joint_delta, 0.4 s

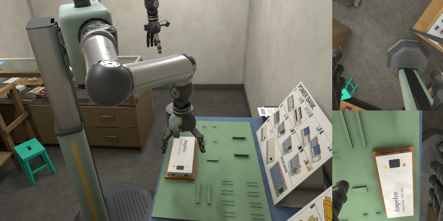R joints 85 100 -99 137 -80 -9 -22, 273 -426 145, 0 1 -100, -85 52 1, 120, tips 0 -69 145, 23 68 147, 0 69 147, -23 71 147. L joints -28 133 30 129 -61 25 -113, 414 298 303, 0 0 -100, 0 -100 0, 126, tips 0 76 145, 23 -74 147, 0 -74 147, -23 -74 147. Torso joints 796. Base. Camera 0 -1123 735, 26 83 -50, 94 -34 -7

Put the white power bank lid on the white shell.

R503519512497488512479506t500494500i500505500m500505500r500502500 L500500500500500499500500 B500500500
